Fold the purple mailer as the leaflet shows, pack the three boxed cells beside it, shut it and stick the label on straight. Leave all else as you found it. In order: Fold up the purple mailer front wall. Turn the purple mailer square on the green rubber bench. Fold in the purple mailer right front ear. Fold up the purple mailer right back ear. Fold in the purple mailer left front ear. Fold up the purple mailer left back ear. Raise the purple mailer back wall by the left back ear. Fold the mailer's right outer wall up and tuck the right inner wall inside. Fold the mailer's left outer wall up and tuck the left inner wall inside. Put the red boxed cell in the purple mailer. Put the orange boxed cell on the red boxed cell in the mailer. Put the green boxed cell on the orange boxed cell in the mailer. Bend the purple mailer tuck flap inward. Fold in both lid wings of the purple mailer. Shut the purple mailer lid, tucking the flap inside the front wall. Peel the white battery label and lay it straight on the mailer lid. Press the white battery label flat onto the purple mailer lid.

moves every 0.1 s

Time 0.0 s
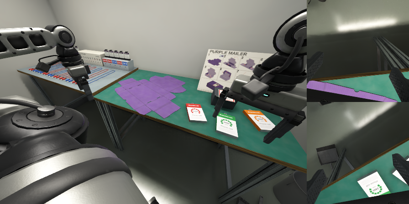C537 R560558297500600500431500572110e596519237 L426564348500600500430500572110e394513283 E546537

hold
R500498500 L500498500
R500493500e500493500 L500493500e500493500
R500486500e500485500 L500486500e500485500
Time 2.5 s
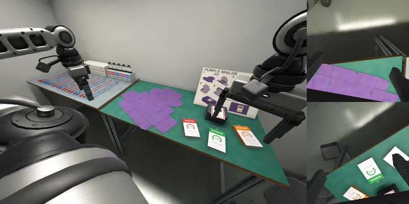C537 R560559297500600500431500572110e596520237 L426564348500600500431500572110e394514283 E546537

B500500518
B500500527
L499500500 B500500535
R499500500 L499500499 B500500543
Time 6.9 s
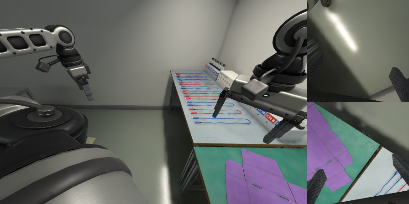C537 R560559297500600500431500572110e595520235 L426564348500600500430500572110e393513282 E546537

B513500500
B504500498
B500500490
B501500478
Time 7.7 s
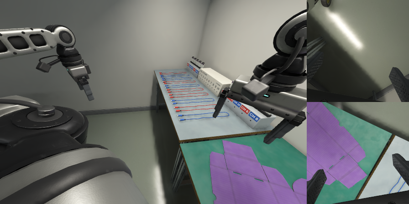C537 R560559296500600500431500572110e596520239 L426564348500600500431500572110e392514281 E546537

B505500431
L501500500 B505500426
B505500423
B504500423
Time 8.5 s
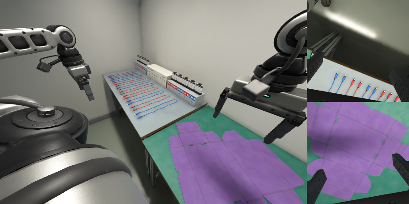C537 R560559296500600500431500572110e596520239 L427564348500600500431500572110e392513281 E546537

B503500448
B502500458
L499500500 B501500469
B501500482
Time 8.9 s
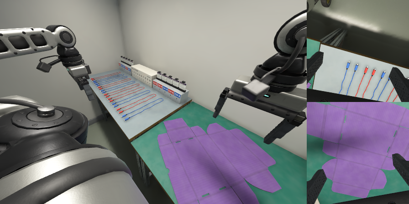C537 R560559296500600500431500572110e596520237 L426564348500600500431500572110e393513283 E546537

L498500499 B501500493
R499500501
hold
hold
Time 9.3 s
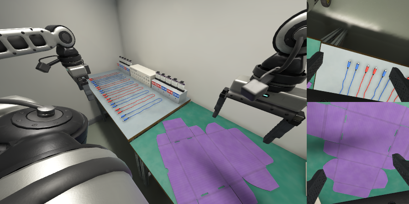C537 R560559297500600500431500572110e596520237 L426564348500600500430500572110e394513283 E546537

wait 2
E491502
E468508
E435516
E402524
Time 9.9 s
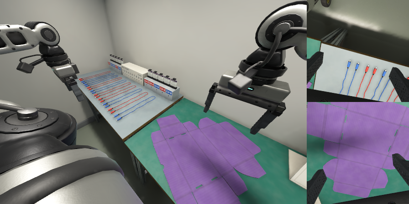C538 R552558303500600500423500564110e595519248 L413563339500600500423500564110e388513271 E539538

E377529
E365532
E368532
E385528
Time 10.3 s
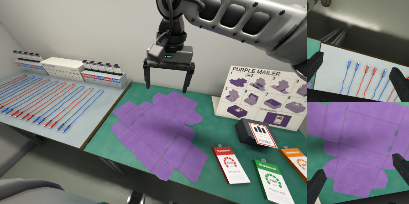C546 R505555320500600500401500515110e571516295 L368560279500600500401500514110e382510208 E508546

E415520
hold
hold
hold
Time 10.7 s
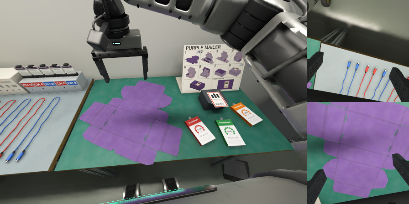C550 R479554318500600500401500486110e549515313 L359559240500600500401500486110e393509176 E492550

hold
hold
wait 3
R499501499499501500500
R497502497498502501500
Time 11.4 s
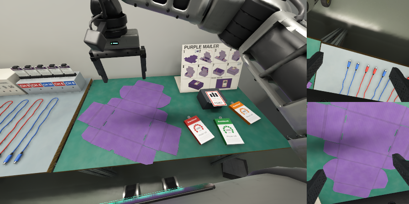C550 R478554318500600500401500486110e548515313 L359559239500600500401500485110e393509175 E491550

R495504494497504502500
R493505490495506503500e501500500
R490506487493508504500e500500500
R488507484491510505500e502501500
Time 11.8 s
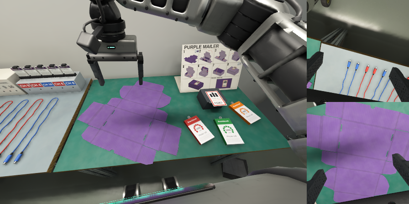C550 R475556314495600493400495495110e548515313 L359559239500600500401500485110e393509175 E491550

R486508481489512506500e500504501
R485507479487515505500e501504501
R483507475484518505500e500504501
R481507472482520504500e499506501
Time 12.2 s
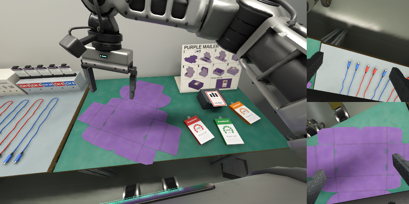C550 R468559304484596476402488518110e548517314 L359559239500600500401500485110e393509175 E491550

R479505471479522503500e500507501
R478502470476524502500e500507501
R477499471474527500500e501507501
R476497472471530498500e501506501
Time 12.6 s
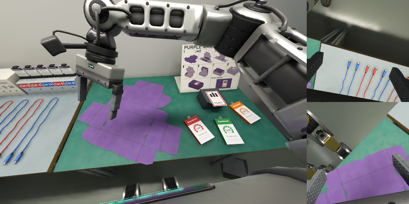C550 R459560292468583453416499555110e548520314 L359559239500600500401500485110e393509175 E491550

R475495474468532496500e501506501
R474492478465533493500e501508501
R473490482462534490500e500509501
R473491488460535487500e500509501
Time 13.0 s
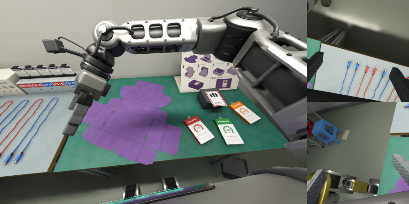C550 R449558283450561439447535578110e548523314 L359559239500600500401500485110e393508175 E491550

R473493495457536484500e502510501
R473495503454537482500e501509500
R473498511452537481500e500509500 Le500503500
R474502518451537480500e500509500 Le500499500
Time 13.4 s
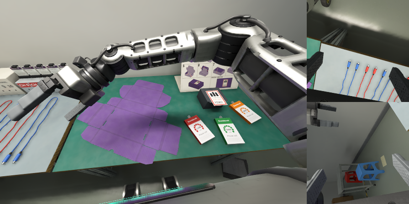C550 R435554282425532442508591541110e548526315 L359558239500600500401500485110e393508175 E491550

R475506523449537480500
R476511527447537480500
R476513530446537482500
R478515531446537484500
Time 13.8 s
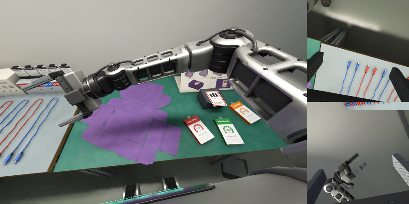C550 R425559294407521470533582453110e546531314 L359559239500600500401500485110e393509175 E491550

R481519530445536485500
R484523527445536486500e487513497
R489528522447536486500
R495533518448537487500e484514495
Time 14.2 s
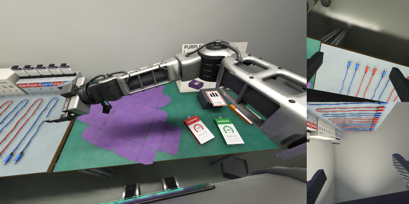C550 R418567304404528499508522403110e540537313 L359559239500600500401500485110e393509175 E491550

R500537512450536487500e484515494
R505540504454536486500e483515493
R509540498458535486500e483513493
R512538493461535486500e482512492
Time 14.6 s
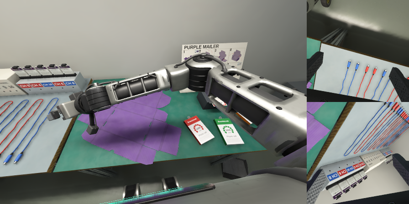C550 R419584308418554519454457423110e533544310 L359559239500600500401500485110e393509175 E491550

R515536488465534485500e482512491
R517532483469533485500e483510491
R519528479473531485500e484509491
R521523477477529484500e485508491
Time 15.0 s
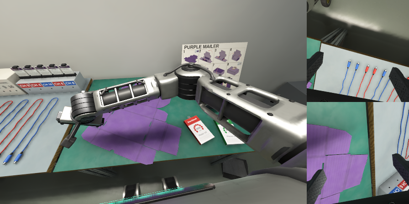C550 R426599302443580520418446483110e526548307 L359559239500600500401500485110e393509175 E491550

R522519475480527484500e487508491
R521515475483525485500e487507491
R520511475485522485500e488506491
R519508477488519486500e489505492
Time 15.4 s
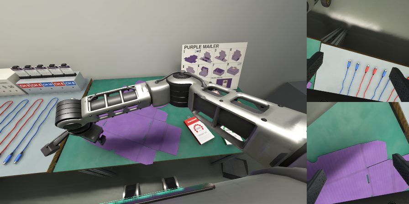C550 R436607290473596510411471535110e520551303 L359559239500600500401500485110e393509175 E491550

R518505479490517487500
R516503481492515488500
R514501484494512490500
R511500486495509492500
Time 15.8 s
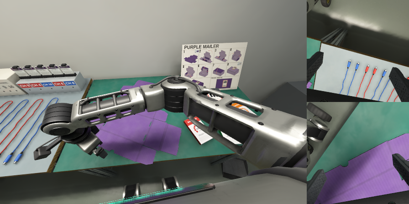C550 R443608281492600502419492557110e517553300 L359559239500600500401500485110e393509175 E491550

R508500489496507493500
R506500493498505495500
R504500496
R502500498500501499500
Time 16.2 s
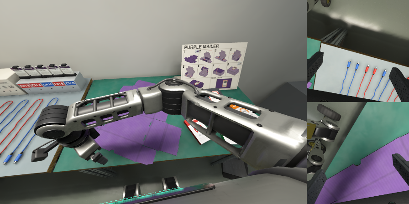C550 R446608278499600499423500564110e516554299 L359559239500600500401500485110e393509175 E491550

R500500500
hold
hold
hold
L500501501
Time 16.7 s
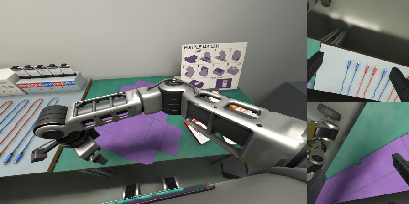C550 R446608278499600499423500564110e515554298 L359559239500600500401500485110e393509175 E491550

L500503504
L501506508500500499500
L501509512501501498500e491507507
L502512517501501497500e488510510
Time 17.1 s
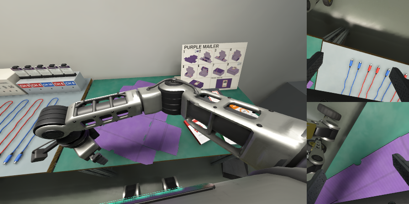C550 R446608278499600499423500564110e515554298 L360561242501600501401501486110e391510177 E491550

L503515521501501496500e485511514
L505518526501501496500e483514517
L507520530501502496500e482513521
L510523534501502496500e481515525
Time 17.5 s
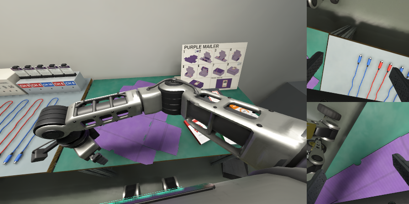C550 R446608278499600499423500564110e515554299 L362570254508600502401508488110e384515184 E491550

L513524537500502496500e481516528
L516525541500503496500e481517533
L520526543500504495500e482519537
L524525545500504496500e484519540
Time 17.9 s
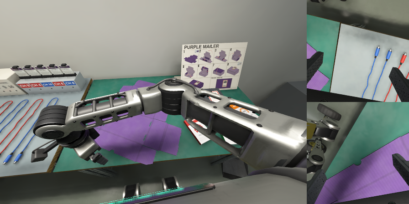C550 R446608278499600499423500564110e515554299 L370581272515599501401515493110e375523199 E491550

L529524547500504497500e486518543
L533524547500505497500
L537523547499505497500
L541522545499505498500
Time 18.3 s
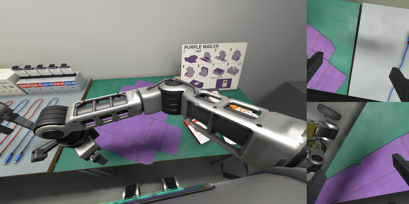C550 R446608278499600499423500564110e515554299 L385591293519598498402519499110e371531219 E491550

L545520544499506500500e501513551
L547518541499507501500e506509554
L549516539500507501500e510505553
L550515535500506502500e514505551
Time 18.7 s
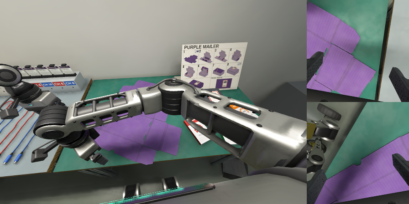C550 R446608278499600499423500564110e515554298 L406599310518598495402518509110e373535242 E491550

L551513531500506503500e517506547
L551511528501507503500e520504545
L549510524501507503500e523502543
L547508521501506504500e525499540
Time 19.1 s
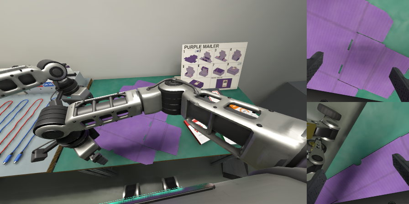C550 R446608278500600499423500564110e515554298 L428604322512599493403513519110e382537263 E491550

L545507517502506504500e525498535
L542506515503506504500e526497532
L538505512503506504500e524498526
L534504510503505503500e523496523
